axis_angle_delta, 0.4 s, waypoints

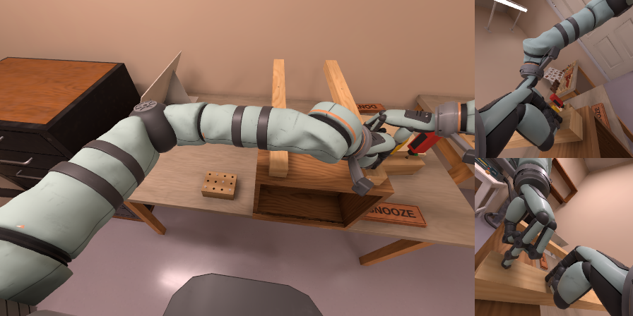R 476 -245 1050, 11 32 -94, 48 81 33, 0, tips 18 37 67, 14 40 105, 5 37 62. L 402 -235 1049, 10 -36 -93, -49 79 -36, 0, tips 17 -37 68, 15 -42 105, 5 -36 62. Base. Head 8 44. Camera 131 10 1370, 62 10 -78, 13 -99 -2

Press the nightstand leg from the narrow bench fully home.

right position: 0.1 0.0 -2.1; rotation: -0.48 0.82 0.30 0.6; thumb: 0.0 0.0 0.0; index: -0.1 0.1 0.0; middle: 0.0 0.0 0.0
left position: 0.2 -0.1 -2.0; rotation: 0.91 0.40 0.09 0.5; thumb: 0.0 0.0 0.0; index: -0.1 0.2 0.0; middle: 0.1 0.0 0.0
base: 0.0 0.0 0.0
